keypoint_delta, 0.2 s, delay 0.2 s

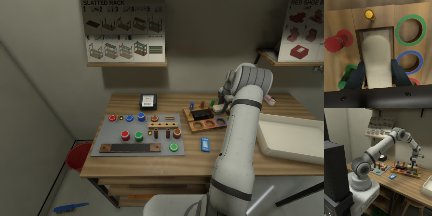R 396 643 678, 0 100 0, 19 0 -98, 47. Base. Head 0 44. Camera 733, 0 69 72, 100 0 0

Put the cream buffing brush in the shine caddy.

R500505500502499489498499510
